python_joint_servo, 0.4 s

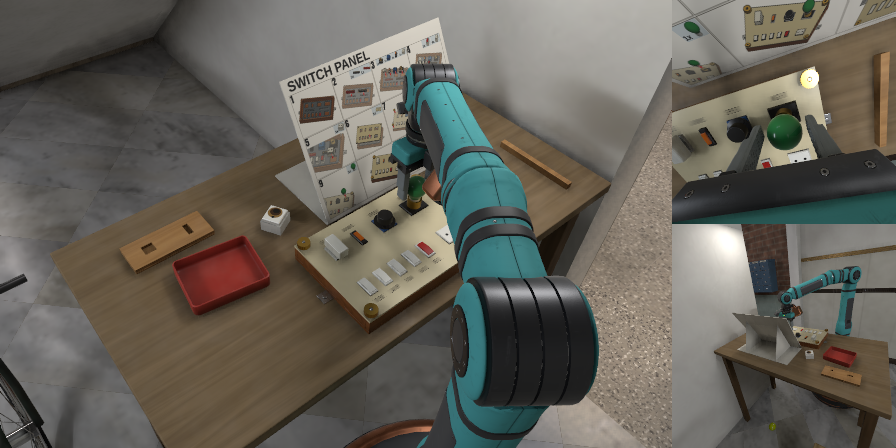R joints 50 -9 112 0 77 147, 380 -383 931, -1 0 -100, -30 -96 0, 58. Base. Camera -13 387 1710, 42 -55 -72, -78 -62 2
arm.servo_j([0.874, -0.156, 1.952, -0.004, 1.346, 2.568])
arm.gripper.move(0.058)
base.move(0.000, 0.000, 0.000)

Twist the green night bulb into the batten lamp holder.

arm.servo_j([0.877, -0.168, 1.853, 0.000, 1.456, 2.566])
arm.gripper.move(0.098)
